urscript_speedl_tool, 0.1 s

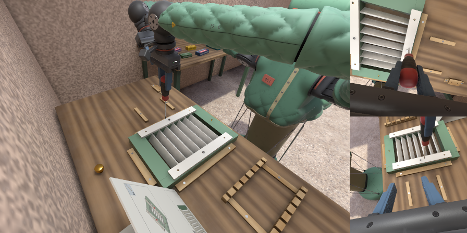R -65 280 685, 41 75 -52, -79 0 -61, 52. L -28 302 513, 1 100 0, -61 0 79, 29. Camera 532, 2 67 75, 100 -3 0

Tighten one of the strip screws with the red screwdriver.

speedl(in_tool([0.000, -0.006, -0.004, 0.00, 0.00, 0.00]), a=5) # right
rq_move(134) # right
speedl(in_tool([-0.006, 0.003, -0.003, 0.00, 0.00, 0.00]), a=5) # left
rq_move(255) # left
